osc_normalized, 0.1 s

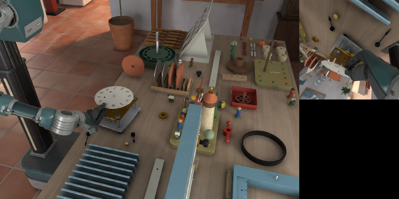R 539 -235 926, 20 97 12, -2 13 -99, 0, tips 15 41 124, 24 52 126, 6 53 124, -10 43 56, -22 42 51. Base. Camera 952 -994 1622, -21 76 -62, 97 25 -2

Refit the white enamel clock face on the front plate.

[0.001, 0.000, -0.013, -0.110, 0.019, 0.007, 1.00, 0.000, 0.000, 0.000, 0.000, 0.000, 0.000, 0.000, 0.000, 0.000, 0.000, 0.000, 0.000, 0.000, 0.000, 0.000, 0.000, 0.000, 0.000]
